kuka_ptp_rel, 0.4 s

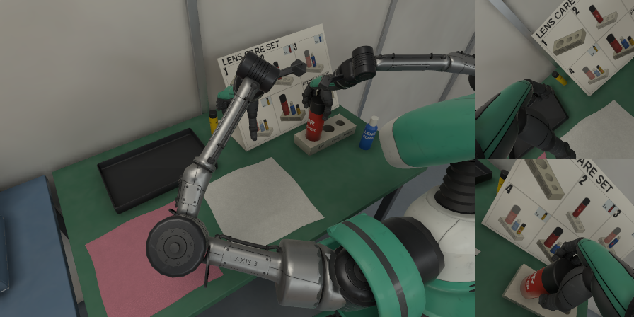R joints 135 35 -97 104 80 -75 64, 574 -36 136, 0 1 -100, 99 15 0, 61, tips 15 8 125, 21 84 125, 4 84 126, -12 84 122, -28 86 109. L joints 123 62 -66 114 82 -98 49, 521 227 221, 0 0 -100, -100 0 0, 96, tips 15 12 123, 21 -106 124, 4 -106 125, -13 -107 122, -28 -104 102. Torso joints 113. Base. Camera -33 470 707, 65 -26 -71, -40 -92 -3

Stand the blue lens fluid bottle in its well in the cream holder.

R: PTP_REL {A1 2.94, A2 5.63, A3 4.01, A4 1.74, A5 4.81, A6 -3.85, A7 -5.88}
R: GRIP(60.0)
R: SET_thumb({thumb_x -0.3, thumb_y 1.2, thumb_z 0.0})
L: PTP_REL {A1 0.05, A2 -0.21, A3 -0.04, A4 -0.06, A5 -0.06, A6 -0.09, A7 0.10}
